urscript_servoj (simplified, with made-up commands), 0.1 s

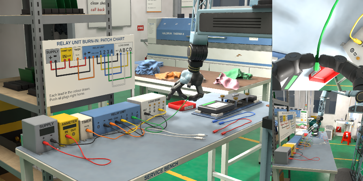R joints 25 67 3 108 5 -17 -63, 676 -242 127, 35 -13 -93, 79 57 22, 4, tips 0 -16 158, 30 95 176, 0 12 161, -30 95 176. Torso joints 847. Base. Camera -629 1092 571, 78 -59 -21, -61 -79 -1
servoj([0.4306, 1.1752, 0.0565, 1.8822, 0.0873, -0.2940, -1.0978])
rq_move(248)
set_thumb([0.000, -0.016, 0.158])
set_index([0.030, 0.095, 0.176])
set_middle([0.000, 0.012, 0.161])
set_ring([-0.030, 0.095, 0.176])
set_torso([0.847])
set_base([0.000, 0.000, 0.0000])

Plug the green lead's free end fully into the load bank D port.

servoj([0.5621, 1.2164, 0.1729, 1.7755, -0.2014, -0.1678, -1.2432])
rq_move(255)
set_thumb([0.000, -0.005, 0.151])
set_middle([0.000, -0.007, 0.149])
set_ring([-0.030, 0.094, 0.176])
set_base([0.000, 0.000, -0.0007])
